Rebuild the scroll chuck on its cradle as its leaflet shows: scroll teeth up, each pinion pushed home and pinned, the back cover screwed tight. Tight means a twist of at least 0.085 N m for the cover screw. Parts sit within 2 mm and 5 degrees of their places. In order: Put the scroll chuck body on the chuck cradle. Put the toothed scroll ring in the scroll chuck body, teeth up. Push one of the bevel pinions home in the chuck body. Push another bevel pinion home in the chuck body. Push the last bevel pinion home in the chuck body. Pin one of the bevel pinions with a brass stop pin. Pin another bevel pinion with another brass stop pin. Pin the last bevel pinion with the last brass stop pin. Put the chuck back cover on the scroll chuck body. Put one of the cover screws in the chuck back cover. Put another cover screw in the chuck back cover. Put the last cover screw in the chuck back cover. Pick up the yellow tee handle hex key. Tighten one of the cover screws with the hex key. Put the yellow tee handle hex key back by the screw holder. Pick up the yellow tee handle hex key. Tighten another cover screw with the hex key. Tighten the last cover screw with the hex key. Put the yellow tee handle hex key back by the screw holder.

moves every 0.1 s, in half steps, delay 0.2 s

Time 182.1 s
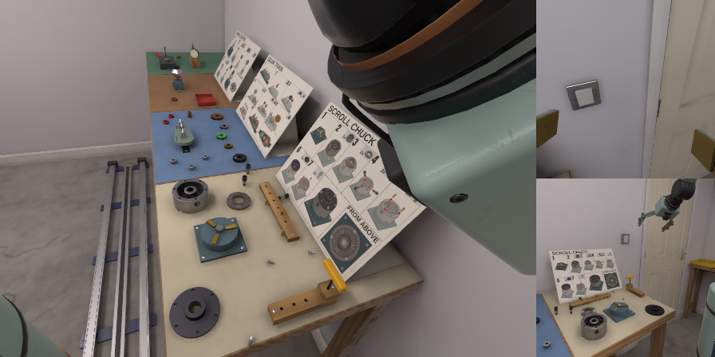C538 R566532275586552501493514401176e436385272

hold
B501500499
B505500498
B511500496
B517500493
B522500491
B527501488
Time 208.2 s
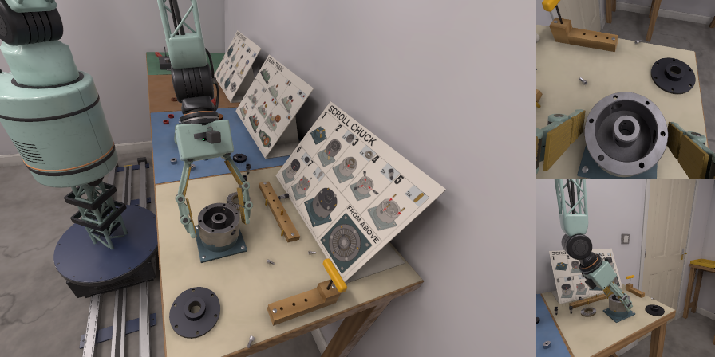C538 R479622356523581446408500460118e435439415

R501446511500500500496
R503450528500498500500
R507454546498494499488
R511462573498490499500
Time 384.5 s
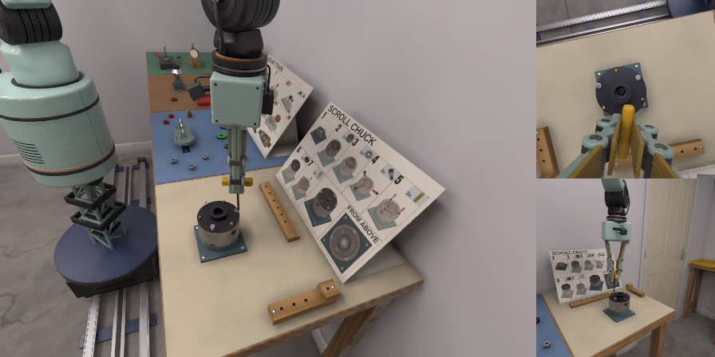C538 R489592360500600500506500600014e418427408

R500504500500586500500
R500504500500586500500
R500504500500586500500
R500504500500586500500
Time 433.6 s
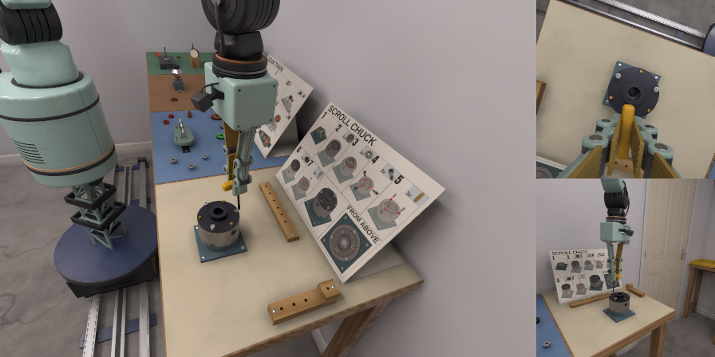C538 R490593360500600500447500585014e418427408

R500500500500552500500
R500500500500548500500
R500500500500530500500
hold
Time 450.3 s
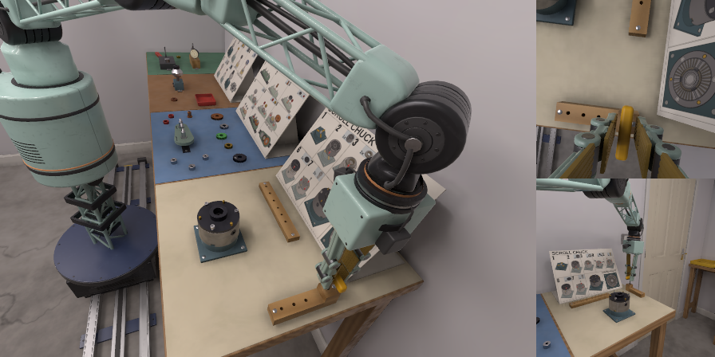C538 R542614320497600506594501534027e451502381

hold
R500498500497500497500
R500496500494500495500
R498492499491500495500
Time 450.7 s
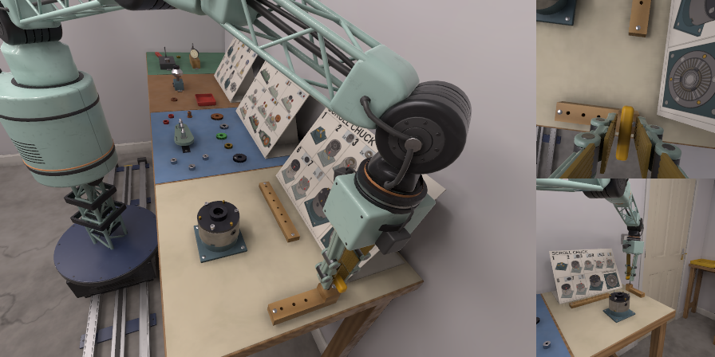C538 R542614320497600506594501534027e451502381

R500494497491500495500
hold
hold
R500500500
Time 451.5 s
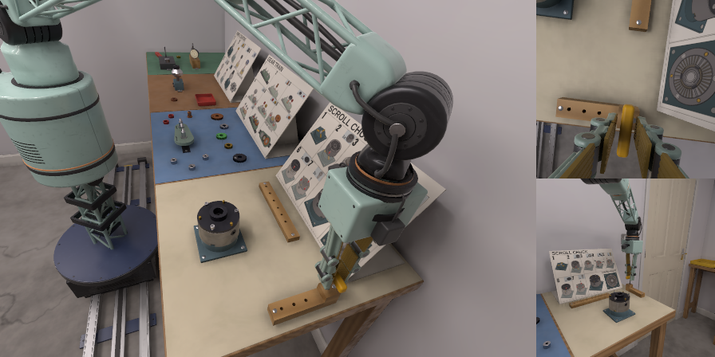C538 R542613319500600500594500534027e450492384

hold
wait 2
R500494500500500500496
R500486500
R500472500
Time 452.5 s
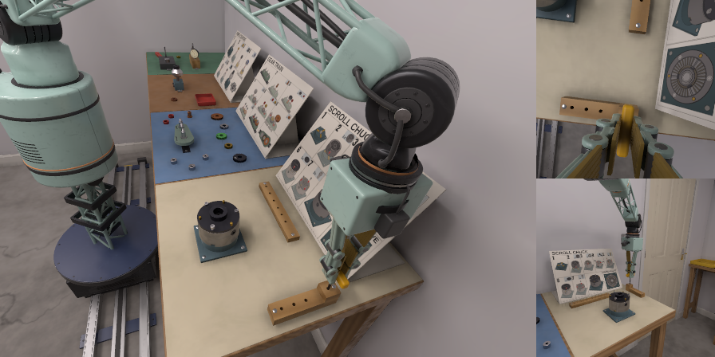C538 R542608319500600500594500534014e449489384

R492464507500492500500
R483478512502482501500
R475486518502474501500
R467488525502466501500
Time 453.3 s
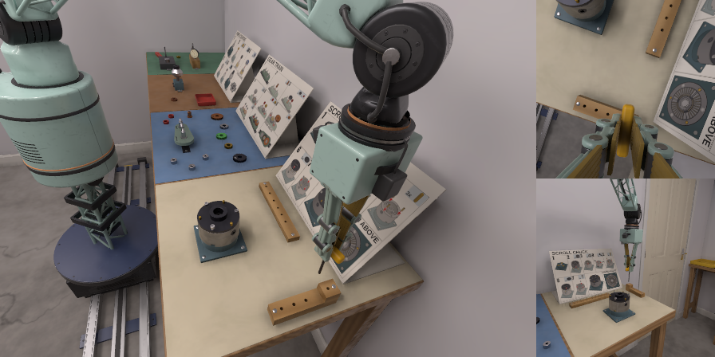C538 R535597325501600499582500557014e443472389

R461490530502460501500
R462490528502460501500
R461492530502460504500
R461490530502460504500
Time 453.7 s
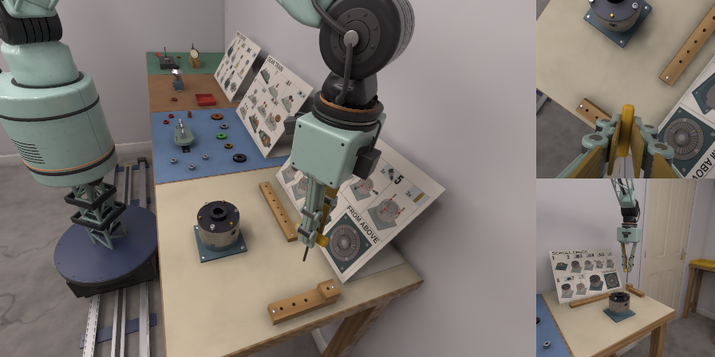C538 R527595331501600499562500578014e438460393

R461490530500460503500
R461490530500460503500
R461492530502460501500
R461490530503460503500
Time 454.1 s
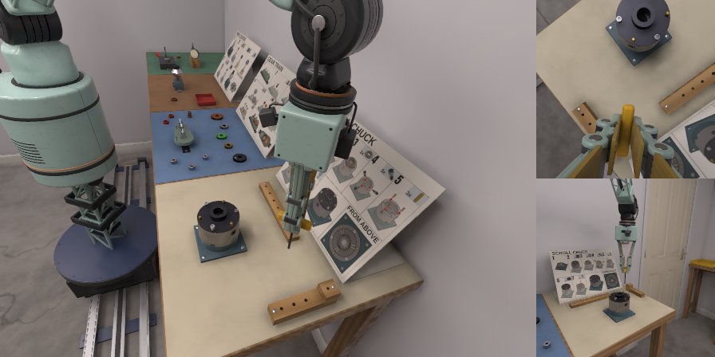C538 R519594337501600499537500593014e434451396

R462490528503460503500
R462490528502460504500
R462492528500460503500
R461492530500460503500
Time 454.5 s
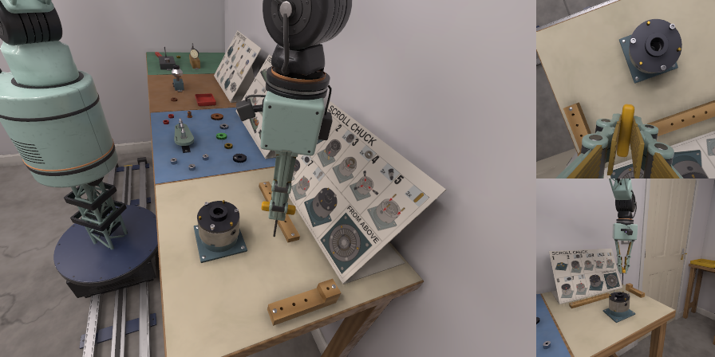C538 R511592343501600500508500600014e429443400

R461492530502460501500
R461490530502460501500
R461490530502460501500
R461490530502460504500
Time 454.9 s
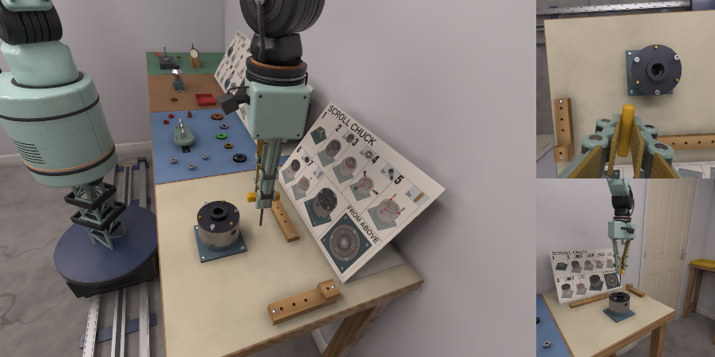C538 R503590349501600499479501598014e424435403

R462492528502460504500
R465494528500462503500
R467498525502466501500
R474502520502474501500
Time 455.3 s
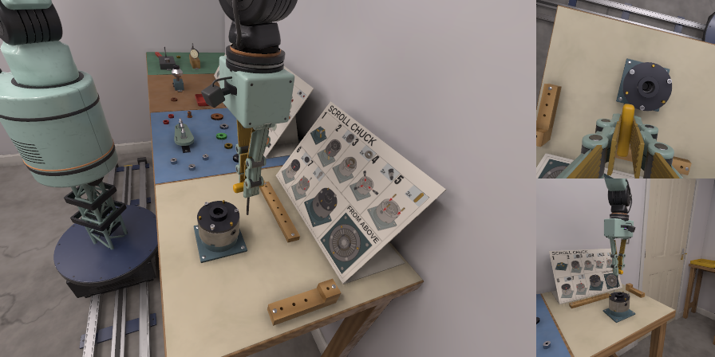C538 R495588355501600499452501588014e419429407

R482508513503482503500
R492510507
R496510502
R500506500500500500500
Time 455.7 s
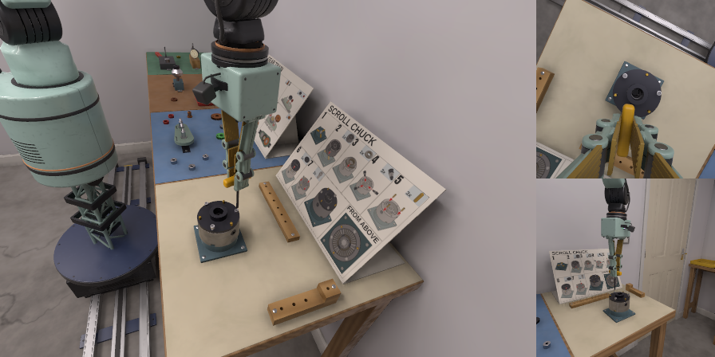C538 R490589360501600500435501576014e416425409

R500502500
hold
hold
R500500500500466500500
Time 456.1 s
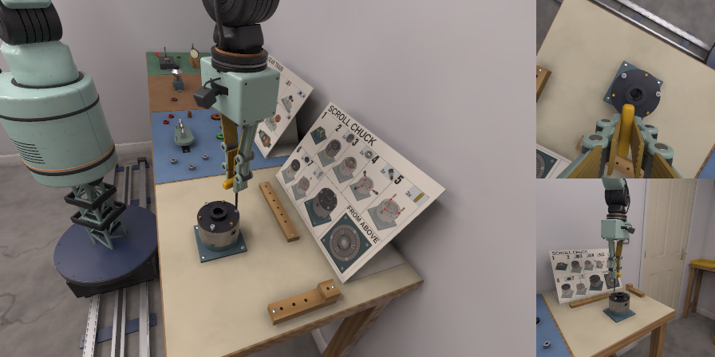C538 R489590360500600500435500576014e417426409

R500502500500430500500
R500502500500414500500
R500502500500416500500
R500500500500416500500
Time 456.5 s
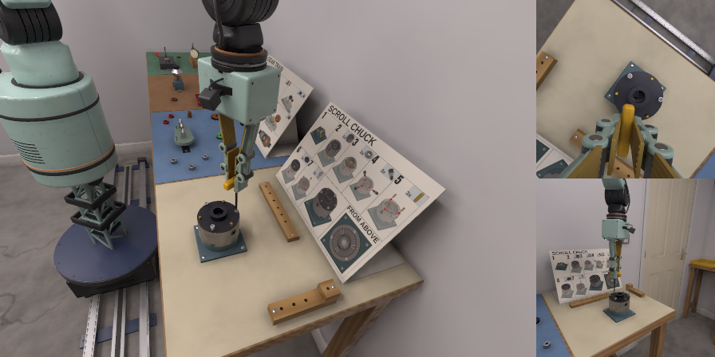C538 R489590360500600500419500558014e417426409

R500500500500416500500
R500500500500416500500
R500500500500416500500
R502500501500414500500
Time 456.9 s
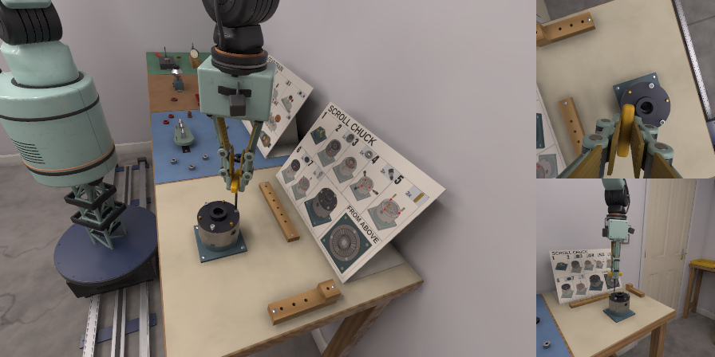C538 R489590360500600500400500501014e417426409

R502502501500430500500
R500502500500462500500
hold
hold
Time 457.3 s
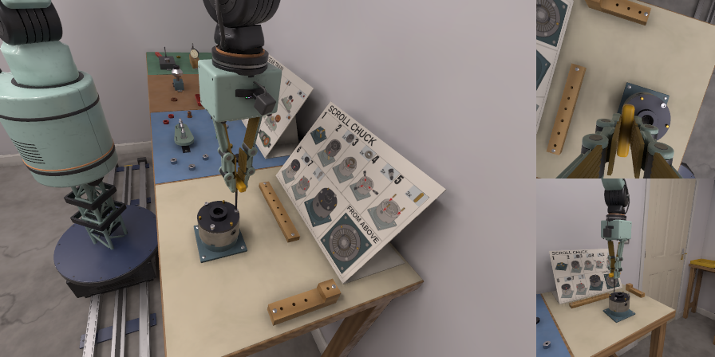C538 R489591360500600500416500446014e417426409

hold
R501500498500500500500
R503502500
R503506500
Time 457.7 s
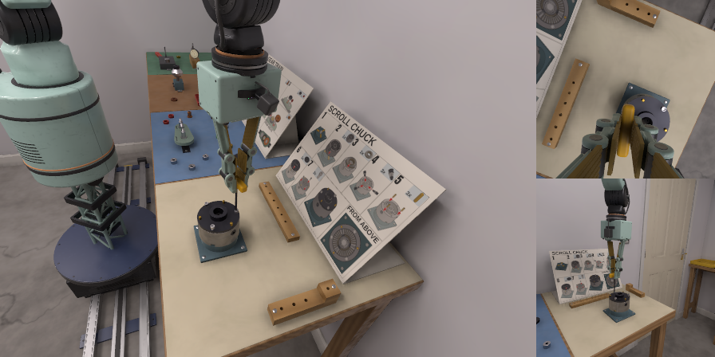C538 R489591360500600500419500442014e417426409

R502508501500502500500
R500506500498516499500
R500502500498532499500
R500500500500542500500
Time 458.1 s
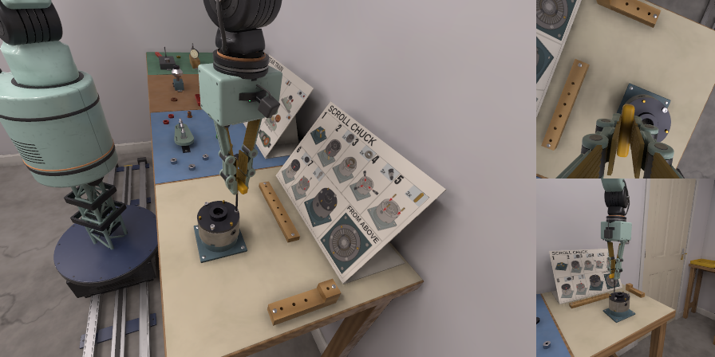C538 R490592360500600500418500443014e418427408

R500500500500540500500
R500500500500526500500
hold
hold
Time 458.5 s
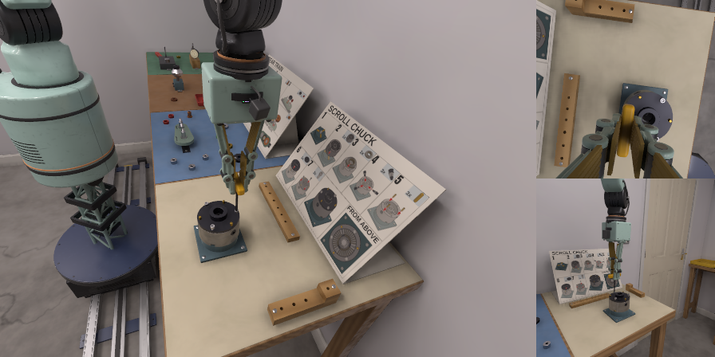C538 R490592360500600500406500467014e418427409

hold
R500502500
R500504500500504500500
R500504500500520500500
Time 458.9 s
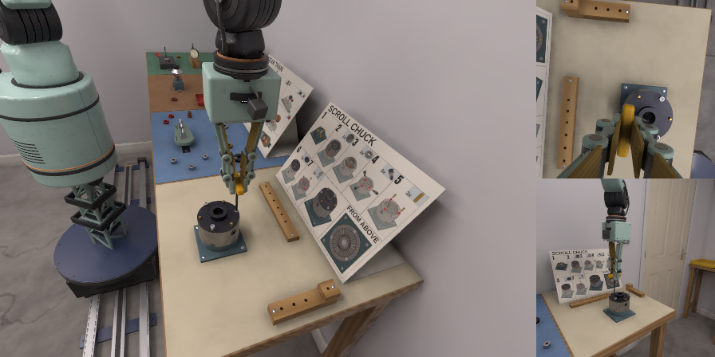C538 R490592360500600500405500469014e418427409

R500504500500538500500
R500504500500548500500
R500504500500546500500
R500504500500532500500
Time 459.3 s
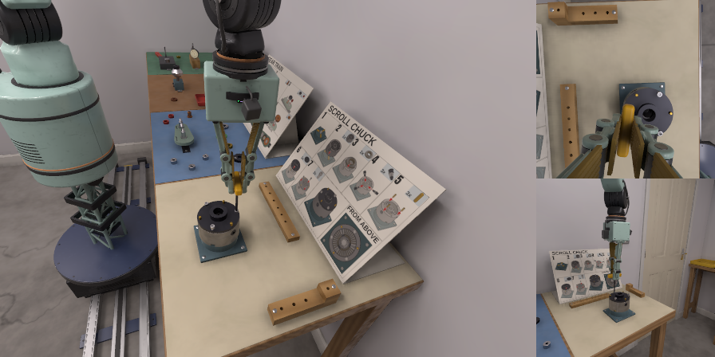C538 R490592360500600500401500485014e418427409

hold
hold
hold
R500504500500478500500
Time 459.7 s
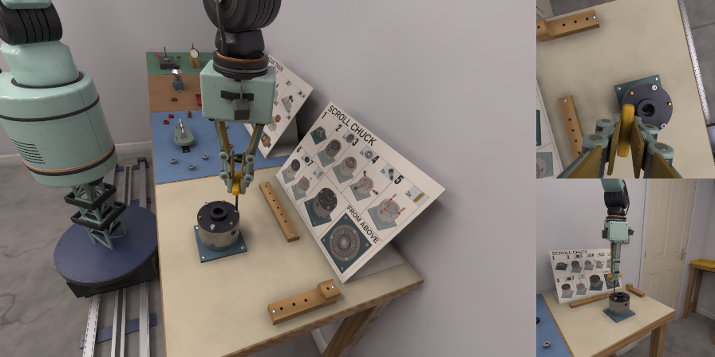C538 R490592360500600500400500503014e418427408

R500504500500458500500
R500498500500466500500
R497492500
R492486501
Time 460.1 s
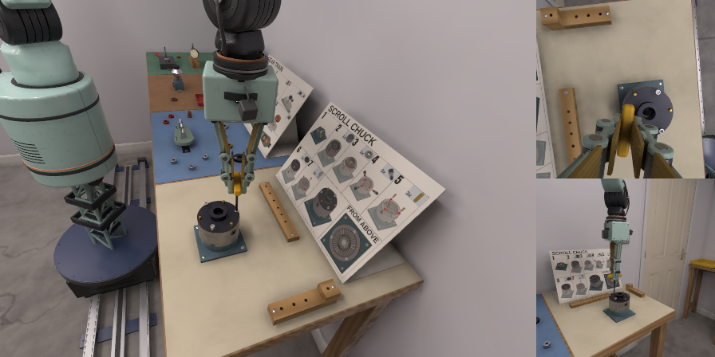C538 R490592360500600500401500485014e418427408

R479482504500498500500
R462486506500490500500
R447488509500480500500
R438492510502464501500
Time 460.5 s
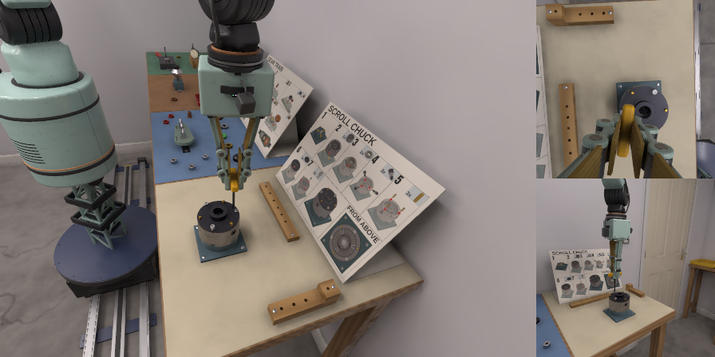C538 R487590360500600499402500482014e416425409

R441496509502452501500
R454500507502446504500
R462502506502448504500
R478504502500456503500
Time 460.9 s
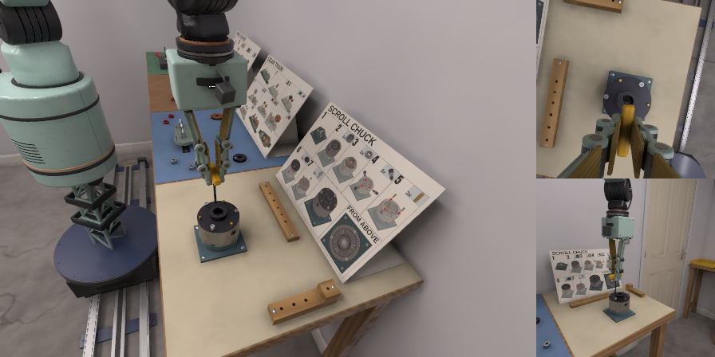C538 R475588362502600499411501455014e409419411

R488504503500468503500
R497502500500482503500
hold
R500500500
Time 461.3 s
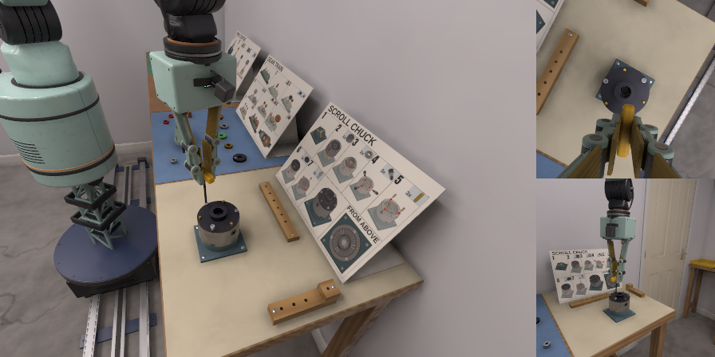C538 R471589363500600500427500432014e407417411

hold
hold
hold
R502504501
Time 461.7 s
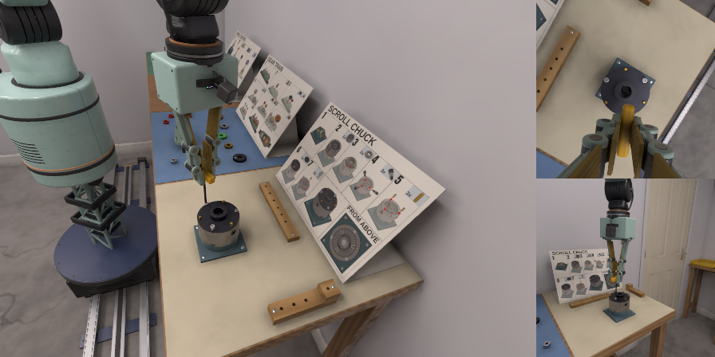C538 R471589363499600500428500431014e407418411

R503508500500500497500
R503510500
R500508500500506500500
R500506500500534500500
R500506500500564500500
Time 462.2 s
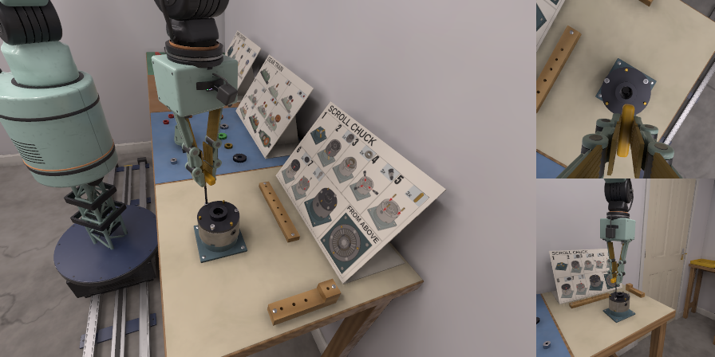C538 R471590363500600500428500431014e407418410

R500506500500582500500
R500506500500586500500
R500506500500584500500
R500506500500584500500
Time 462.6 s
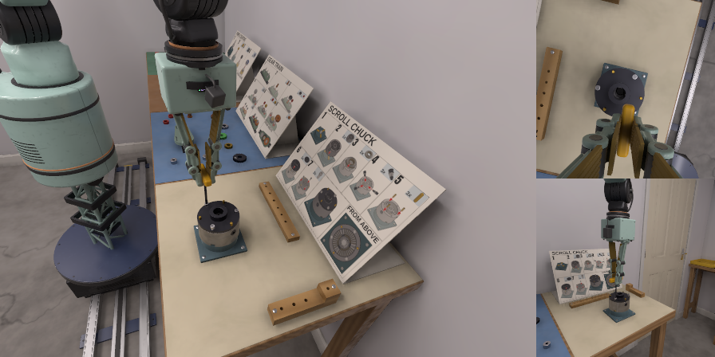C538 R471590363500600500407500463014e407418410

R500506500500586500500
R500506500500586500500
R500506500501586498500
R500506500501586498500
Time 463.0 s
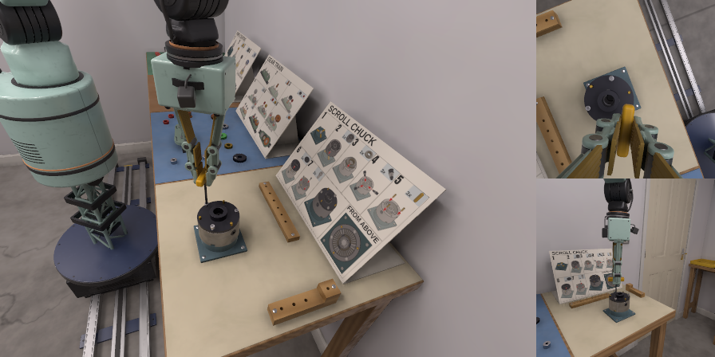C538 R471590363500600500403500522014e408418410

R500506500500586500500
R500506500500584500500
R500506500500584500500
R500506500501586498500
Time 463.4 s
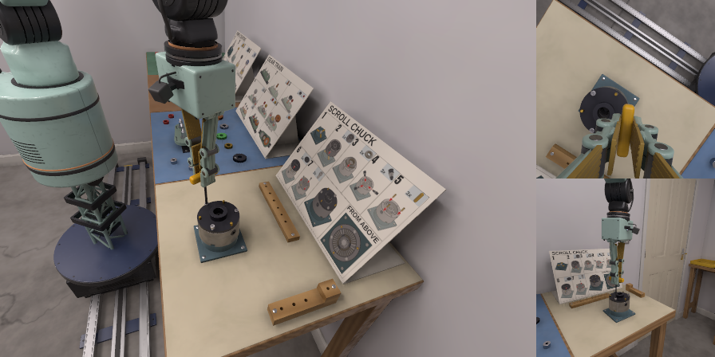C538 R471590363500600500433500574014e407418410

R500506500500586500500
R500506500500586500500
R500506500500584500500
R500506500501586498500
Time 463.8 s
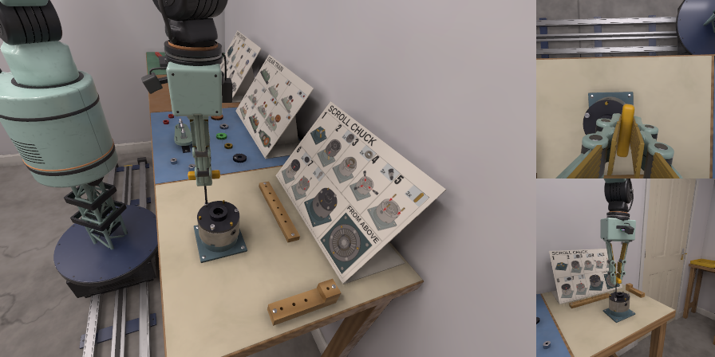C538 R471591363500600500487500599014e407418410

R502506501500586500500
R502506501500586500500
R502506501500584500500
R500506500501584498500
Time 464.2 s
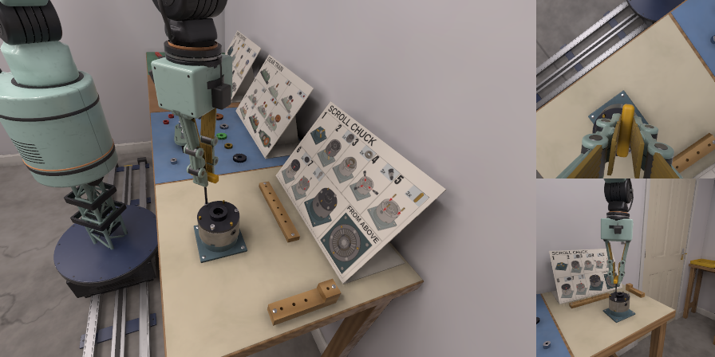C538 R471591363500600500546500589014e407418410

R500506500501586498500
R501506498500586500500
R500506500500586500500
R500506500500586500500
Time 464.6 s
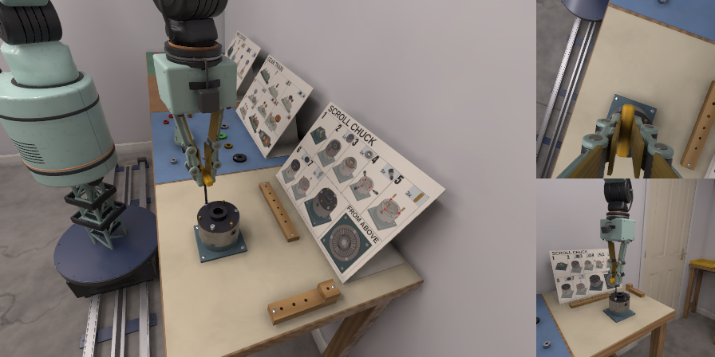C538 R471591363500600500589500547014e407418410

R500506500500586500500
R501506498500584500500
R501506498500584500500
R500506500500586500500
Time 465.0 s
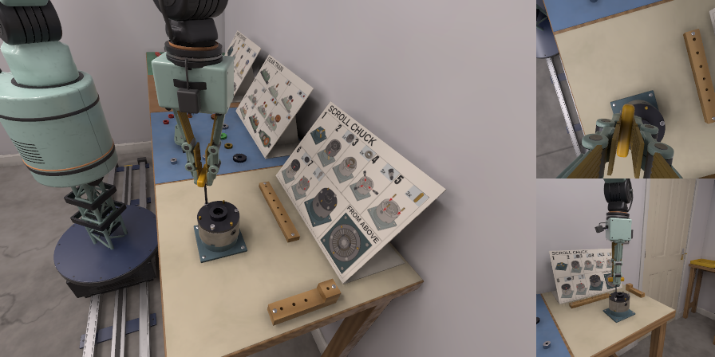C538 R471591363500600500599500487014e407418410

R500506500500586500500
R500506500500586500500
R500506500500586500500
R500506500500586500500
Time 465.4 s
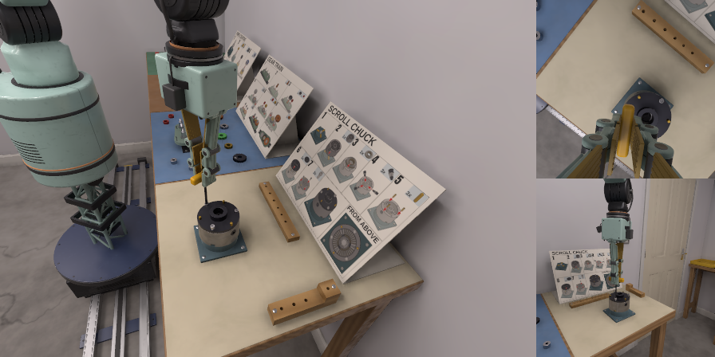C538 R471591363500600500574500433014e408418410

R500506500500586500500
R500506500500584500500
R500506500500584500500
R500506500500586500500
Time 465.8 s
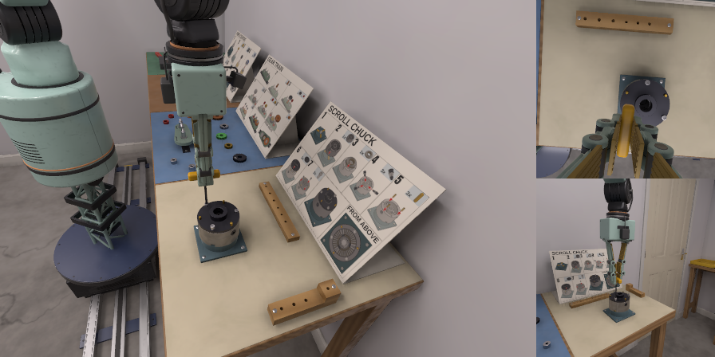C538 R471591363500600500522500403014e408418410

R498506499500580500500
R498506499500552500500
hold
R500506500500504500500
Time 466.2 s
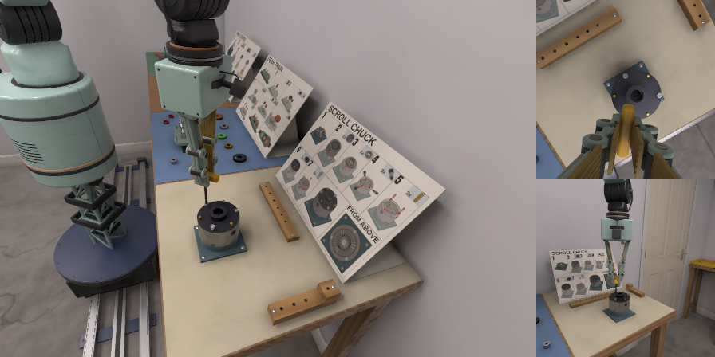C538 R471591363500600500464500407014e408418410

hold
R500504500500498500500
R500500500500486500500
R500494500500472500500
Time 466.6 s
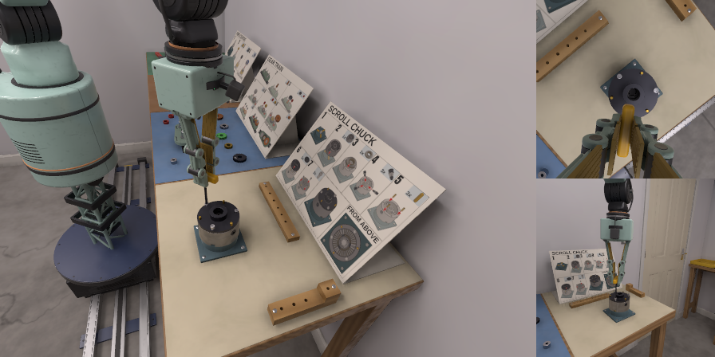C538 R471591363500600500456500410014e407418410

R500492500500448500500
R500494500500426500500
R500498500502416501500
R500500500502416501500
